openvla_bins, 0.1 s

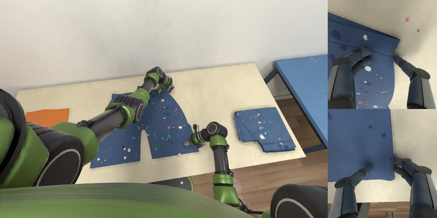R 173 213 909, -2 45 89, 99 -12 9, 47, tips 0 -32 145, 12 32 146, -12 33 146. L 9 -114 1075, -2 46 89, 92 -33 19, 48, tips 0 33 145, 12 -33 146, -12 -32 146. Base. Head 12 63. Camera 1724, 0 -45 -89

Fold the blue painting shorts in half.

127 128 128 127 128 128 80 128 129 128 128 127 128 128 127 128 127 128 128 128 128 128 81 128 127 128 128 129 128 128 129 128 128 128 128 128 128
